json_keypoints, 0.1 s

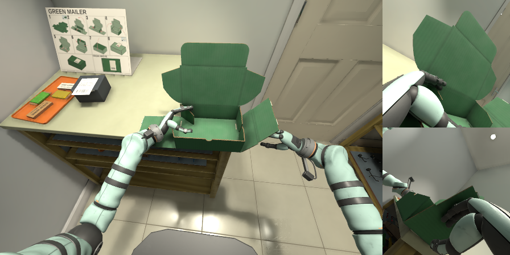R 486 -189 861, 28 80 -54, 18 51 84, 34, tips 13 16 104, 18 63 105, 3 63 105. L 523 65 897, 11 -99 -8, -98 -10 -15, 81, tips 13 6 102, 18 -89 104, 3 -90 105. Base. Head 7 43. Camera 155 9 1329, 61 9 -79, 12 -99 -2
{"right": {"points": [452.6, -284.8, 925.6, 481.3, -203.3, 838.0, 490.9, -175.6, 883.9], "thumb": [12.7, 15.9, 104.0], "index": [18.0, 63.2, 105.2], "middle": [3.3, 62.7, 105.2]}, "left": {"points": [509.7, 183.8, 906.0, 474.1, 59.8, 889.0, 572.9, 70.0, 904.4], "thumb": [12.8, 6.2, 102.3], "index": [17.6, -88.6, 104.4], "middle": [3.4, -90.1, 105.3]}, "base": [0.0, 0.0, 0.000], "head": [0.120, 0.751]}

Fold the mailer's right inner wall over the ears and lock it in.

{"right": {"points": [476.7, -276.8, 965.5, 498.2, -194.9, 876.1, 506.1, -165.5, 921.9], "thumb": [12.7, 15.8, 104.0], "index": [18.1, 63.1, 105.2], "middle": [3.2, 62.7, 105.2]}, "left": {"points": [510.6, 184.4, 901.2, 475.1, 60.2, 885.9, 573.9, 70.8, 899.5], "thumb": [11.9, 5.8, 102.5], "index": [17.6, -88.3, 104.4], "middle": [-2.5, -90.0, 104.8]}, "base": [0.0, 0.1, 0.000]}
